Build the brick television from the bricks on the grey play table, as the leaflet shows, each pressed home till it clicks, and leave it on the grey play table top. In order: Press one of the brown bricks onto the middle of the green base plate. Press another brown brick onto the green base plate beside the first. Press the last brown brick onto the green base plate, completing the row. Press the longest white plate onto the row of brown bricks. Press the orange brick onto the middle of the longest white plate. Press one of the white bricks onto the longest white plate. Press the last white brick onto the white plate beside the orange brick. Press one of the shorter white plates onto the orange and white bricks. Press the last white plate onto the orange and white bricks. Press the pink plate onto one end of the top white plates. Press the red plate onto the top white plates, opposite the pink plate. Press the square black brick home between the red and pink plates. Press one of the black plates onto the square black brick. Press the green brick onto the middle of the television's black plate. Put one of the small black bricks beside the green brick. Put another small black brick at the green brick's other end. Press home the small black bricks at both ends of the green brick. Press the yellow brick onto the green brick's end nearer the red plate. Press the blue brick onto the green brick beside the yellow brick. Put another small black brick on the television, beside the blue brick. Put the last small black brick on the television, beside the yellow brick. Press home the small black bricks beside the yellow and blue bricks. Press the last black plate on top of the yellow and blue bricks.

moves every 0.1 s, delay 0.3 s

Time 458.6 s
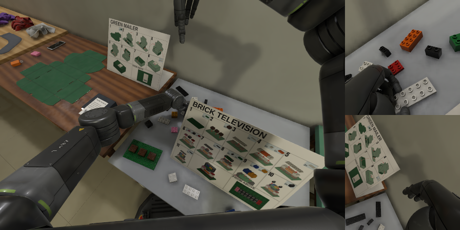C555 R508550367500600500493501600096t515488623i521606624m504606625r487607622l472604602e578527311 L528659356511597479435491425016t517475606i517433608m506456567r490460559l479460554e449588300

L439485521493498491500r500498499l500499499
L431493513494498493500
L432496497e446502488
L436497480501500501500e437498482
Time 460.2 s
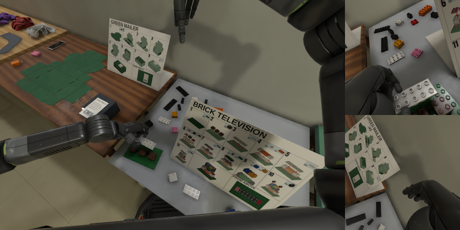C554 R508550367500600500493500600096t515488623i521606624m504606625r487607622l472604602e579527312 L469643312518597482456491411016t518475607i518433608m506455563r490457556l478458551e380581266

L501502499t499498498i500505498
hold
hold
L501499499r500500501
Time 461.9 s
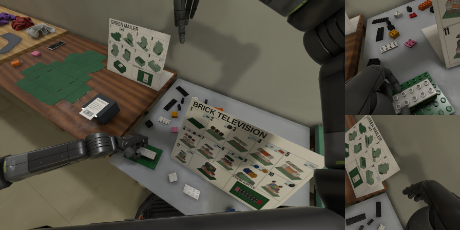C554 R508550367500600500493500600096t515488623i521606624m504606625r487607622l472604602e579527312 L469652306525595481460492409016t517475607i517433608m506455563r490457557l478458551e379586258

Lt500498499
L501498499t500499500i500502500
Lt500501500i500499500
L501498499t500502500
L501493499t500503500i500498500
L500487498500500501500t500503500i500497500e497492503
L499478493502500508500t498506500i499492500m500501505r500502503l500500502
L497475487503501517500m500500506r500502504l501502505
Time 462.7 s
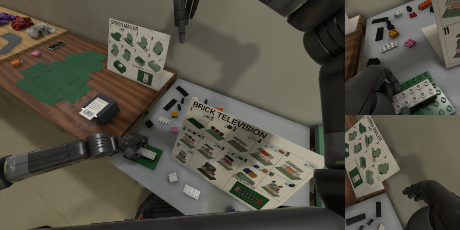C554 R508550367500600500493501600096t515488623i521606624m504606625r487607622l472604602e579527311 L469652306524595481460492409018t517476607i517432608m506455563r490457557l478458551e379586258

L496478483504501521500t499503500m500500506r500503504l500501503
L496485484504501521500m500500506r500501506l501502503
L497492489502500514500m500501505l501502503
Ll501501504
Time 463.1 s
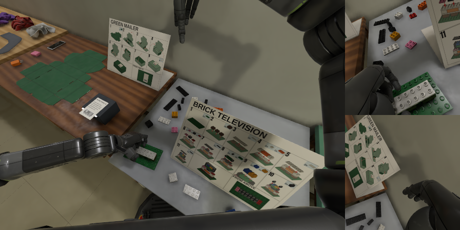C554 R508550367500600500493500600096t515488623i521606624m504606625r487607622l472604602e579527311 L468645304514597483461490409027t516482607i516425608m506456567r490459559l478459554e379584261

L500499499500500502500l500500502
Lr500500501l500500501
Ll500500501
hold
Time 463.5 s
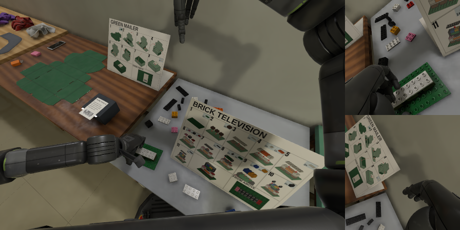C554 R508550367500600500493500600096t515488623i521606624m504606625r487607622l472604602e578527312 L466641300495599486463485408028t516483607i516424608m506457574r490460565l479461558e382585265

Li500499502m500500502
Lt502504508i500493510m500499512
Lt502514515i502482516m499485535
Lt498523515i505476513m499463546
Lt498523507i505483505m501443535
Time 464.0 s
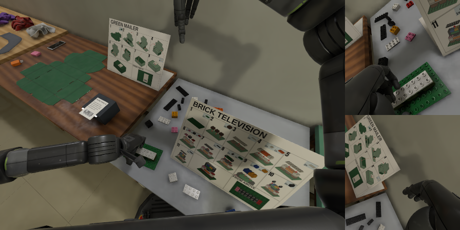C554 R508550367500600500493500600096t515488623i521606624m504606625r487607622l472604602e579527312 L466641300494599486463485408028t516483607i516424608m506457574r490460566l479461560e382585266

Lt499514501i505494500m501459514
Lt500505499i503497499m501475501
Lt500502499m500489499
hold
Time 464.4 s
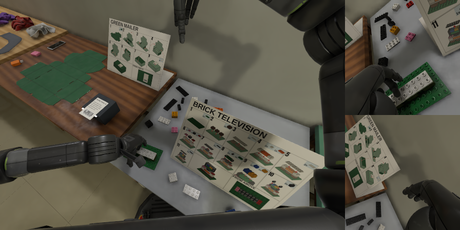C554 R508550367500600500493500600096t515488623i521606624m504606625r487607622l472604602e579527311 L466641300494599486463485408083t515506624i520397625m505420624r490460566l479461560e382585266

Li501497499
Lt499495501i501501500m500502500
Lt499487502i501507501m500508500
Lt500483501i500510500m500512500
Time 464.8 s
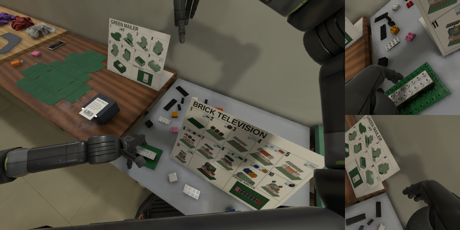C554 R508550367500600500493500600096t515488623i521606624m504606625r487607622l472604602e579527312 L466641300494599486463485408096t516512623i523396625m506394625r490460566l479461560e382585266

Lt500486501i500506499m500512500
Lt500488500i500503498m500512500
Li500506499m500512500
Lt500493500i500510500m500512500
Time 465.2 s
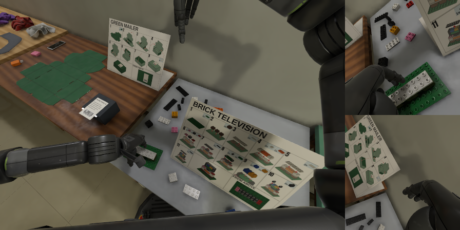C554 R508550367500600500493500600096t515488623i521606624m504606625r487607622l472604602e579527312 L466641300494599486463485408077t515497624i524407627m506404625r490460566l479461560e382585266

Li500511500m500506500
Lt500497500i500510500m500505500
Lt500497500i500505500m501504500
Lt500501500i500501500m500501500
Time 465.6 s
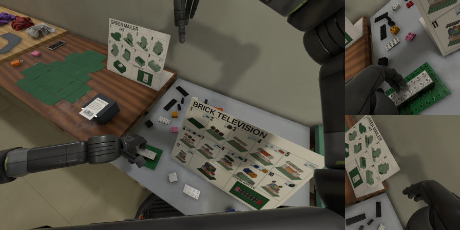C554 R508550367500600500493500600096t515488623i521606624m504606625r487607622l472604602e579527312 L466641300494599486463485408054t515487625i524416626m506419625r490460566l479461560e382585266

Lt500494499i500503499m500503499r500500499l500500499
Lt500501500i500501500m500501500r500499500l501500500
L501501499t500495500i500503500m500503500r500500499l500500499
L500504499t500501500i500499500m500499500r500500501l500500501
L500505499m500499500
L500505499i500499500
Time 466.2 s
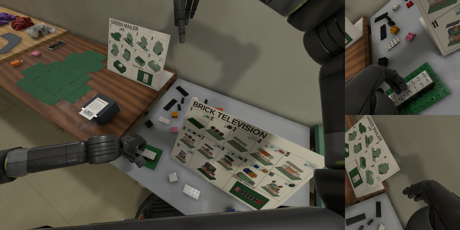C554 R508550367500600500493500600096t515488623i521606624m504606625r487607622l472604602e579527311 L466641300494599486463485408043t515482624i523424625m506424625r490460566l479461559e382585266

L501504499
L501504499
L500506498
L499509498499500501500
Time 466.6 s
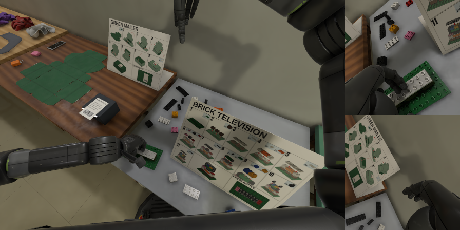C554 R508550367500600500493500600096t515488623i521606624m504606625r487607622l472604602e579527311 L466643300494599486463485408045t515483624i524424625m506424625r490460567l478461560e382586265

L498511497
L497515496498499501500m500499501
L495518495497499502500i501497501m500498502
L494522494i501496501m500497503
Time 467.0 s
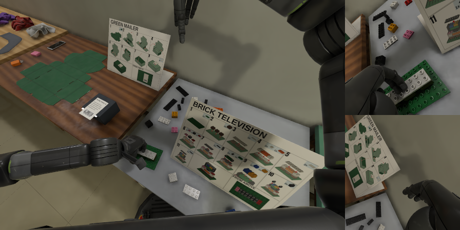C554 R508550367500600500493500600096t515488623i521606624m504606625r487607622l472604602e579527312 L466645300494599487463485408044t515483624i523425625m506425624r490460567l478461560e383587265

L494521494i501495501
L494519494i501493501m500495504e501502501
L496508495494499502500i501492501m500494504
L499494497495500501500i501491502m500493505
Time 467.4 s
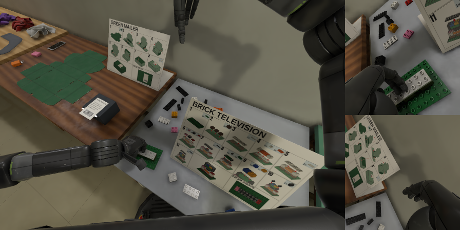C554 R508550367500600500493500600096t515488623i521606624m504606625r487607622l472604602e578527312 L466647301495599489463488408041t515483624i523428625m506427623r490460567l478461560e382588264

L501488498497500500500i500492501
L502488500
L501492499i500502500m500502499
L501495499499500501500i500504500m500503498
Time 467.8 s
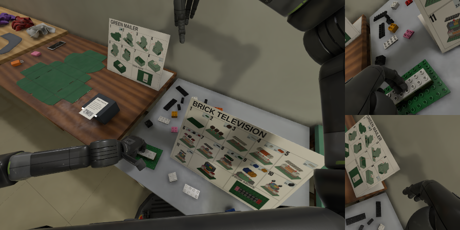C554 R508550367500600500493500600096t515488623i521606624m504606625r487607622l472604602e578527312 L465646300494599488463486408045t515483624i524423625m506423626r490460567l478461560e382586265

Li500504500m500503498
hold
hold
hold
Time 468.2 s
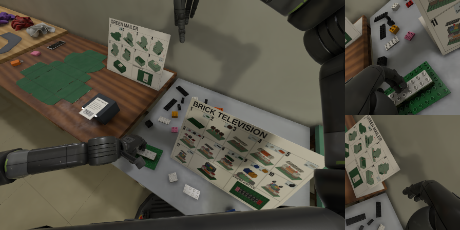C554 R508550367500600500493500600096t515488623i521606624m504606625r487607622l472604602e579526311 L466643300495599486463485408047t515483624i524421626m506422627r490460567l478461560e382586265

Ri501500500r500495501
Rm501500500r500472499l501485506
Ri502500500m502500500r501441477l505454502
Rr502443452l507438477
Rr504469449l505456453
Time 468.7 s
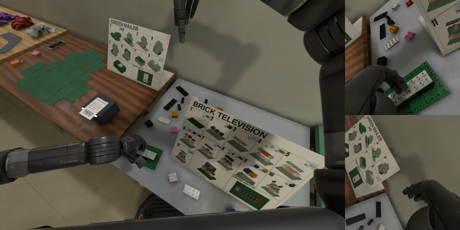C554 R508550367500600500493500600096t515488623i521606624m504606625r487605622l472604602e579526311 L466643300494599486463485408045t515483624i524423626m506424625r490460567l478461560e382586266

Rl502484461
Rl501500480
hold
R505504499500501500500t500504501i500493501m500496500r500500499l501500497 L500494500500499500500
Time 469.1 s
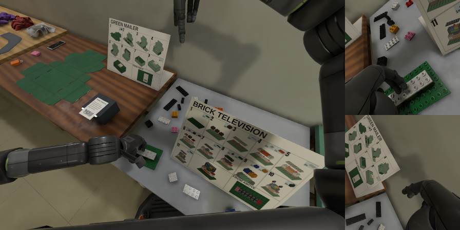C554 R508550367500600500493500600096t515488623i523605624m506606625r490540577l478539580e579527311 L466643300494599486463485408045t515483624i524423626m506424625r490460567l478461560e382586266

R515518499500502500500t500510501i500487501m500490500 L499480501501497500500
R526534500500504500500t500511501i500486500m500488500 L495465507502493500500
R535547500500505500500t500513500i501489500m500488500 L489455516502486499500
R538554500500506500500t500512500i501488500m500488500 L483452526503481499500e494477508
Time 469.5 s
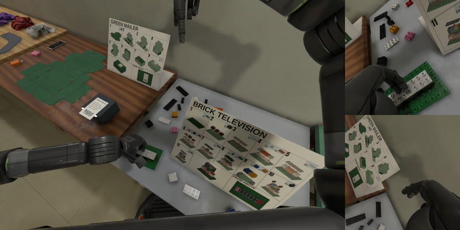C554 R509550367500600500493500600096t515489623i523603625m506605625r490540567l479539560e579527311 L466642300494599486463485408045t515483624i524423626m506424625r490460567l478461560e382585266

R539557500500505500500t500512500i500487500m500488500 L478452531504478499500e495475509
R539558500500505500500t500512500i500495500m500488500 L476453533504478500500
R538559499500505500500t500504500i500496500m501495500 L475454534503479500500
R537558499500505500500t500503500m501495500 L476454534503479501500
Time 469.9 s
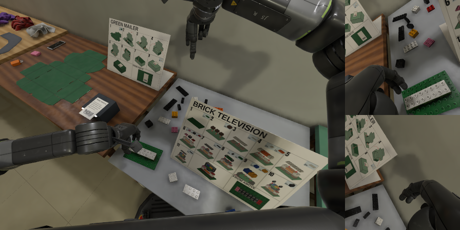C554 R521568368501600500500500600068t515505624i524586625m506589625r490540566l479539560e591536310 L462626306498599488479488403045t515483624i524423626m506424625r490460567l478461560e380579268

R537559500500504500500t500503500m500497500 L476455534504479501500
R537560500500504500500t500505500i500498500 L477456533504479501500
R537560500501504500500t499500500i500499500 L477461531504480501500
R536559500501504500500t500501500 L480468527503482502500
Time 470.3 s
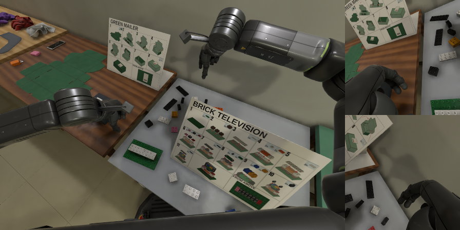C555 R535591368500600499507500600049t515514624i524578625m507579625r490540566l479539560e603548304 L452608320501600493509493401045t515483624i524423626m506424625r490460567l478461560e380570272

R536559500500505500500 L484475522503485502500
R534557500500505500500 L489482516502489501500
R530554500500504500500 L494491508
R524548500501503500500
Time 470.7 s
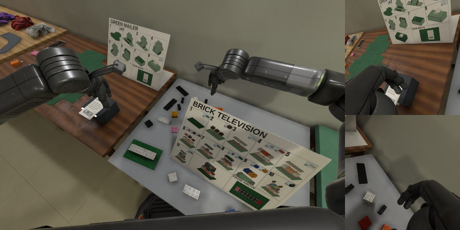C555 R550616368500600500512500599045t515517624i524576625m506577625r490540566l479539560e611559297 L442592333501600498536498407045t515483624i524423626m506424625r490460567l478461560e382564277

R517539500
R511529499501502500500
R504514499
hold
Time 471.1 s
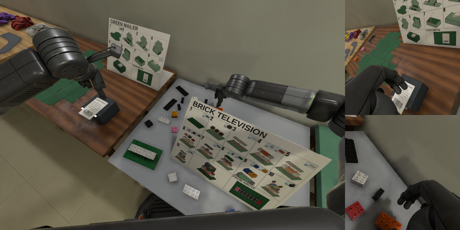C555 R562638368500600499518501598044t515517624i524576625m506576625r490540566l479539560e614567292 L439588337500600500545500411045t515483624i524423626m506424625r490460567l478461560e383563280

L499499499
hold
hold
hold
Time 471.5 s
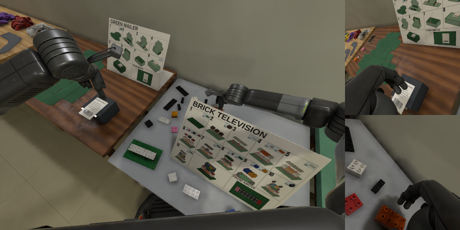C555 R565646368500600500519500598044t515517624i524576625m506576625r490540566l479539560e614571292 L440588337500600500545500411045t515483624i524423626m506424625r490460567l478461560e384563280

hold
R500498499 L499499499
hold
R500498499
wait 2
R500509499
R500518499
R499523498499499500500
R499517499t500503500i500497500m500497500
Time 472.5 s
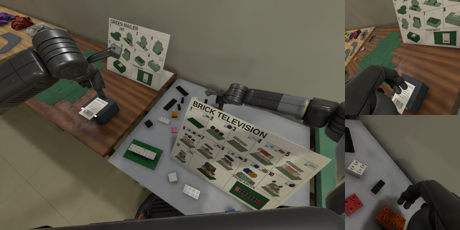C555 R565646368500600500519500598044t515517624i524576625m506576625r490540566l479539560e614571292 L439588337500600500545500411045t515483624i524423626m506424625r490460567l478461560e383563279

R500510499t500508500i500491500m500491500
Rt500512500i500488500m500488500
Rt500511500i500488500m500488500
Rt500501500i500499500m500499500
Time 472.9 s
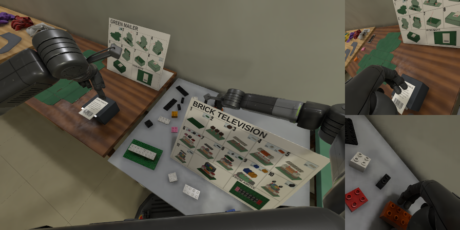C555 R565653368500600499519501598042t515518624i524575625m506576625r490540566l479539560e612574292 L439588337500600500545500411045t515483624i524423626m506424625r490460567l478461560e383563279

Rt501512496i499496498m500496497r500501498l500500499
Rt502525492i498490496m500491495r500500497l500500497
Rt503531488i498485495m499486494r500500497l501500497
Rt503529489r500500497
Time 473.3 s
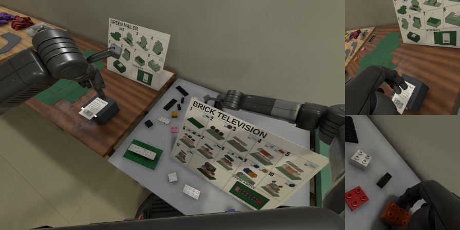C555 R565654368500600499519500598028t515523625i524566626m506567627r490540566l479539560e612574292 L439588337500600500545500411045t515483624i524423626m506424625r490460567l478461560e383563279

Rt503530489i498483495m499484494r500500497l501501497
R500495499r500500497 L499497499
R500480500r500500497l500500498 L495487499e497487498
R498461500i497484495r500501497l500500498 L488475498e493476494
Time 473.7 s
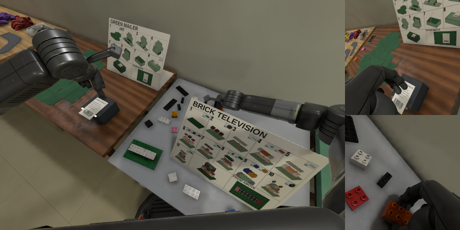C555 R565655368500600499519501598026t515527624i524567625m506567625r490540563l479539557e612574292 L439588337500600500545500411045t515483624i524423626m506424625r490460567l478461560e383563279

R487446499497501502500 L479465497501499500500e488473488
R473441496494500503500 L472463496
R459445494490499504500t504530489r499501498l500501498 L468467497
R450451493488499505500e478478524 L469474498
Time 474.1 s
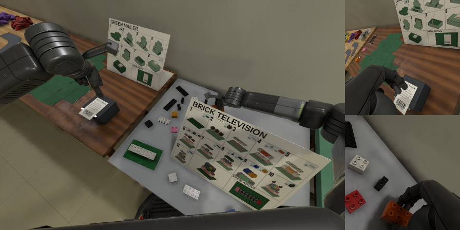C555 R565648368500600500519500598025t515526624i524567625m506567625r490540559l479539554e613571292 L437584337500600500545500411045t515483624i524423626m506424625r490460567l478461560e382559278

R443459490486499505500 L471482498
R441464487486499504500t503530489r500502499l500501499 L477489497
R439468481486499504500 L486495497
R439472477486499503500 L495497498
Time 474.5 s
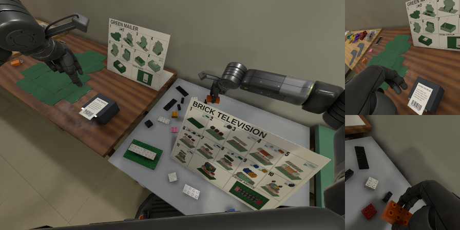C554 R550626366494599488518513597025t515526624i523567625m506567625r490541557l479540552e610563298 L426571337500600500545500411045t515483624i524423626m506424625r490460567l478461560e377552272

R440478470487499501500
R443484465489500500500
R444490458492501499500
R448497454495502497500
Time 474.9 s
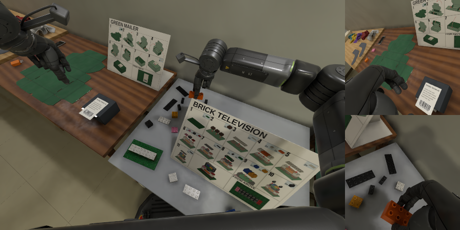C554 R526613359490595469516532593025t515526624i523567625m506567625r490543556l478541551e595557309 L419568336500600500545500411045t515483624i524423626m506424625r490460567l478461560e375551267

R450505450499503496500
R452511448504504496500
R454518448510505496500
R456523448514506495500
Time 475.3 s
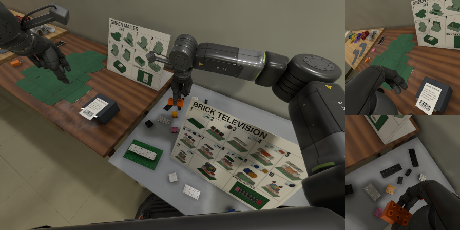C554 R503609343491590458518543589025t515526624i523567625m506567625r490543556l478541551e579556315 L419568336500600500545500411045t515483624i524423626m506424625r490460567l478461560e375551267

R457531450518507495500
R461537455520507496500e433528491 L501499499
R467543463519507497500e441548482
R475543472516506497500e455556476
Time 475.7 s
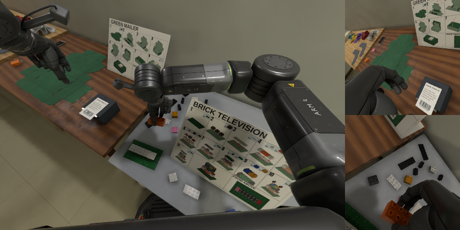C554 R484616322495595469526531591025t515526624i523567625m506567625r490543556l478541551e559558318 L419568336500600500545500411045t515483624i524423626m506424625r490460567l478461560e375551267

R487528483509504498500e474539481
R496511493
R501500500501500501500
hold
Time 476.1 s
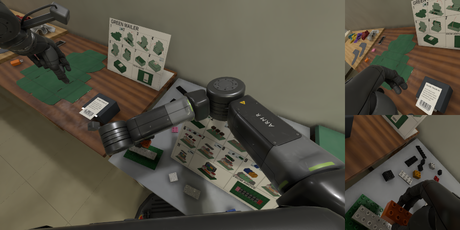C554 R471633309499600494536506593025t515526624i523567625m506567625r490543556l478541551e537574312 L420568336500600500545500411045t515483624i524423626m506424625r490460567l478461560e375551268

hold
hold
R501499499t502530489m500485494
R502500499
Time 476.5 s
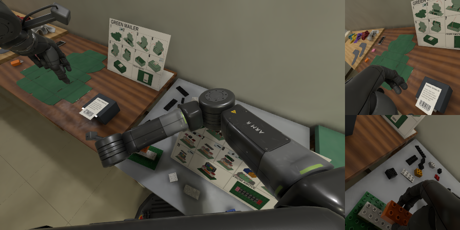C554 R470636307499600498537502593025t515526624i523567625m506567625r490543556l478541551e534578310 L420568336500600500545500411045t515483624i524423626m506424625r490460567l478461560e375551268

L502498499
hold
hold
hold
R499512498501501499500e497517493
